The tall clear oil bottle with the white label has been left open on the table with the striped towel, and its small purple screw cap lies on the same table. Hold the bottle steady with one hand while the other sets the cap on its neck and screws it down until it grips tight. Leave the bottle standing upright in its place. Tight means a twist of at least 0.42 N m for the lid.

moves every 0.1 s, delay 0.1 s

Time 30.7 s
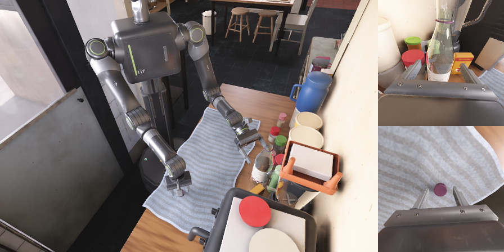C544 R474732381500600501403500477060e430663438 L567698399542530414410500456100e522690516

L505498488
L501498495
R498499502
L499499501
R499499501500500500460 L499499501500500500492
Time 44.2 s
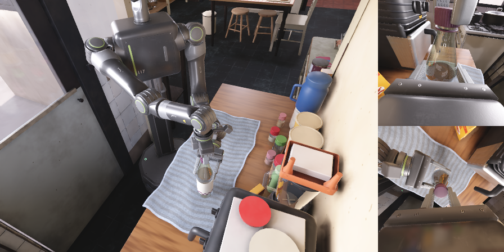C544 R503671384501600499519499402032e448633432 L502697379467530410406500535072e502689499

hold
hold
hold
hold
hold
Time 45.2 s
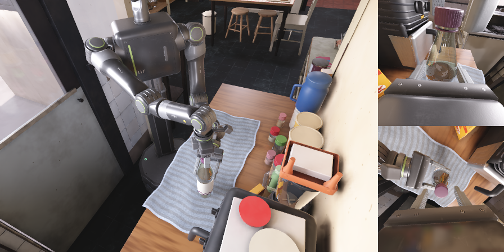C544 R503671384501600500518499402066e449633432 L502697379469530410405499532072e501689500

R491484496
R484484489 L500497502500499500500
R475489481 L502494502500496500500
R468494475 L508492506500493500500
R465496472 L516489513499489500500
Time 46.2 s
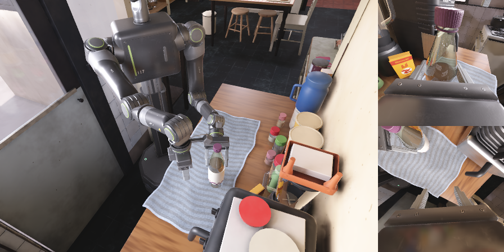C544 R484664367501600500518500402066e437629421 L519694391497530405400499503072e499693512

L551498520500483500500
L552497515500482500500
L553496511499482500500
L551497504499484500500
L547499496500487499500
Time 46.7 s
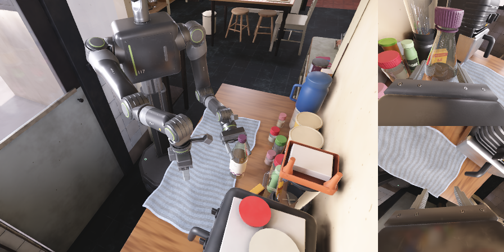C544 R484664366501600500518499402066e437629421 L548693401527530409404499471072e511693520

L540500488500491499500
L532502483500495500500
L523504483
R497499502 L514504487
L507503492
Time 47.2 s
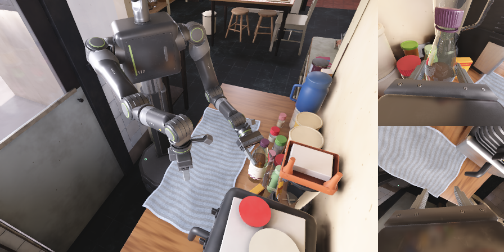C544 R484664366501600500518499402066e437629421 L568696394540530414409499458072e524689512

L503502496
hold
hold
hold
L499499501500500500526
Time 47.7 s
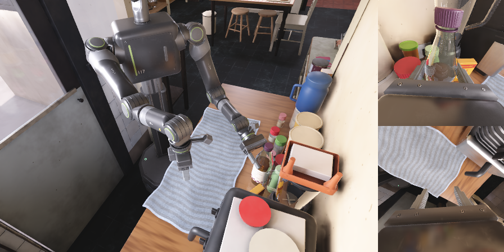C544 R484664366501600500518499402066e437629421 L571698392540530414409499458072e526688509

hold
hold
hold
hold
hold
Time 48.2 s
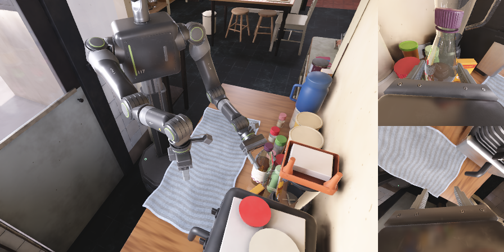C544 R484664366501600500518499402066e437629421 L571697392540530413409499458087e526687509

hold
hold
L497499504
L494499510
L489498519
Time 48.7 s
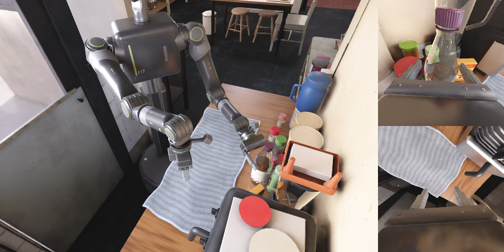C544 R484664366501600500518499402066e437629421 L571698392540530414409499458098e526688510

L485496529
L481494538
L477492544
L479492540
L484493529
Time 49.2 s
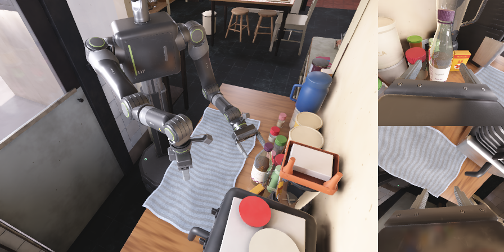C544 R484664367501600500518499402066e437629421 L562696409540530414410499457098e519692526

L490495517
hold
hold
hold
L499499501
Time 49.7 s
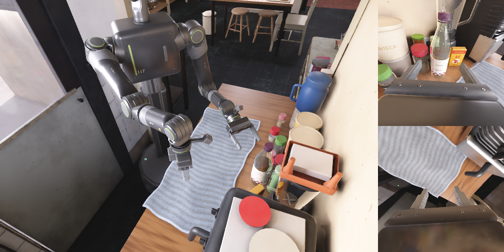C544 R484664366501600500518499402066e437629421 L558694417540530414409499457098e515694534

hold
hold
hold
hold
hold
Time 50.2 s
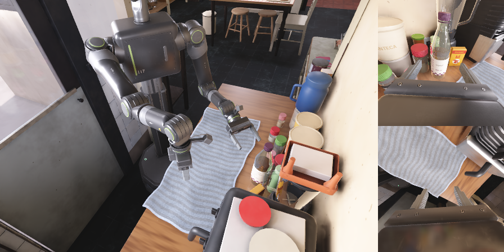C544 R484664367501600500518499402066e437629421 L558694418540530414409499457098e515693534

hold
hold
hold
hold
hold
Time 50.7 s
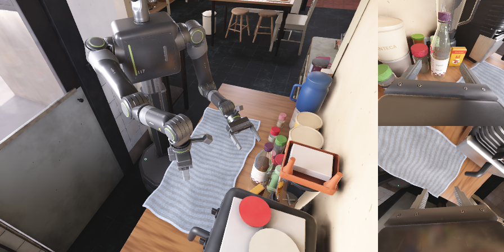C544 R484664367501600500518499402066e437629421 L558694418540530414409499457098e515693534

done
